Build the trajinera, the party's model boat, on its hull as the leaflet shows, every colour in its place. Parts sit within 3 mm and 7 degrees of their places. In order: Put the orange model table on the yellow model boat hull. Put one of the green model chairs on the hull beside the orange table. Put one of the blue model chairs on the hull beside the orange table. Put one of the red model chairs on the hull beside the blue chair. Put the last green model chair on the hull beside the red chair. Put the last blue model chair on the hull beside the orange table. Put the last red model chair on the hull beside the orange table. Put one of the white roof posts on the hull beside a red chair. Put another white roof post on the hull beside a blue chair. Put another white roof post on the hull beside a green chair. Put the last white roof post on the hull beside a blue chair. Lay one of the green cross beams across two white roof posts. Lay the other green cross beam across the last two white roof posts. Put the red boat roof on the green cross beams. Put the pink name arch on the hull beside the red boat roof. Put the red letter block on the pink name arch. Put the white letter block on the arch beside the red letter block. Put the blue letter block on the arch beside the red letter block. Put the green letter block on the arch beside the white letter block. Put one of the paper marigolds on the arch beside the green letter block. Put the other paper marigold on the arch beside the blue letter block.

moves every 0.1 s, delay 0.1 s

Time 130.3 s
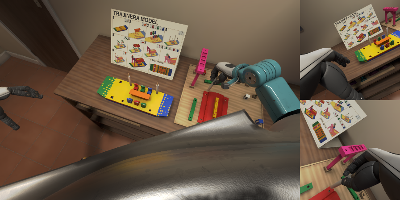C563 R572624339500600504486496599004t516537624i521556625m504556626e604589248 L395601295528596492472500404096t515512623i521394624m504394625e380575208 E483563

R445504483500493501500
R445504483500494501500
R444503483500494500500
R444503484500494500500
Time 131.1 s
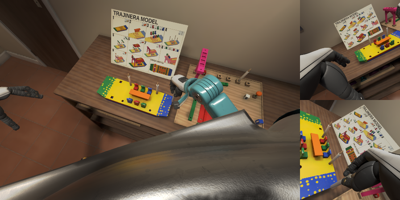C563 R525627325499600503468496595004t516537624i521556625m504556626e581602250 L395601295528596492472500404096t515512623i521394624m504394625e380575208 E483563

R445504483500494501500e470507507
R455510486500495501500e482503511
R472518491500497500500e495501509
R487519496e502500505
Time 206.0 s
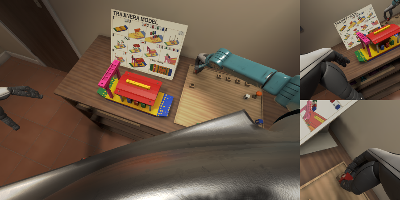C563 R567648378500600503498497600015t516532624i521562625m504561625e603576293 L395601295528596492472500404096t515512623i521394624m504394625e380575208 E483563

R447481486499484501500
R446482485499484500500
R446481486500484500500
R446482486500484500500
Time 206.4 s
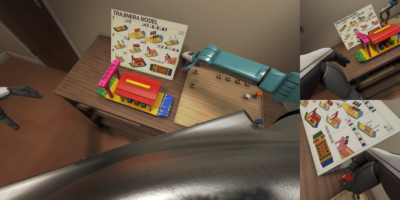C563 R544640372500600503475497597015t516532624i521562625m504561625e600575296 L395601295528596492472500404096t515512623i521394624m504394625e380575208 E483563

R447481486500484500500
R447481486499485501500
R447481486499485501500e477500516
R446482486500484500500e474499517
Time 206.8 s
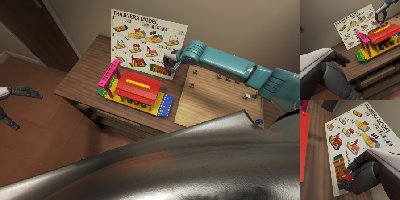C563 R522632366499600503453497588015t516532624i521562625m504561625e593577301 L395601295528596492472500404096t515512623i521394624m504394625e380575208 E483563

R446481486500484500500e471500517
R447482486500485500500e469500516
R447481486500485500500
R447482486500484501500
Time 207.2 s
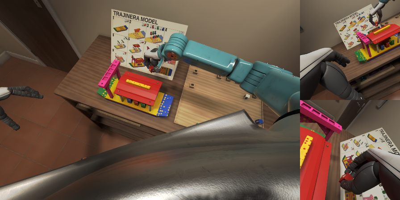C563 R499625360498600502435497576015t516532624i521562625m504561625e581577308 L395601295528596492472500404096t515512623i521394624m504394625e380575208 E483563

R447482486500484501500
R447481486500484500500t500512497m501496499
R446481486500485500500
R446482486500485500500
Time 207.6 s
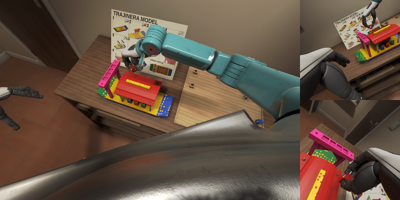C563 R476617355498600502419497559015t516532624i521562625m504561625e565576314 L395601295528596492472500404096t515512623i521394624m504394625e380575208 E483563

R447482486500485500500
R456490488500487501500
R470505492500491501500
R485513496500495500500
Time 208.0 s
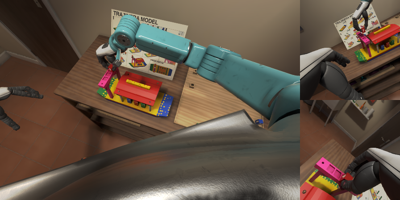C563 R455610349498600501409497540015t515532624i521562625m504562625e547571317 L395601295528596492472500404096t515512623i521394624m504394625e380575208 E483563

hold
hold
R500500500
hold
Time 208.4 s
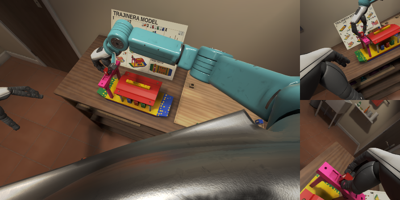C563 R451614348498600501407497536015t515532624i521562625m504562625e543571316 L395601295528596492472500404096t515512623i521394624m504394625e380575208 E483563

hold
R500501500500498501500
R499501499501496501500
R499501499501496500500
R499502500
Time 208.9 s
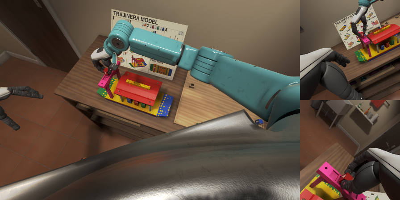C563 R451614348497600502406496534015t515532624i521562625m504562625e543572316 L395601295528596492472500404096t515512623i521394624m504394625e380575208 E483563

R500503500500499500500
R500503500
R500503500
R500504500
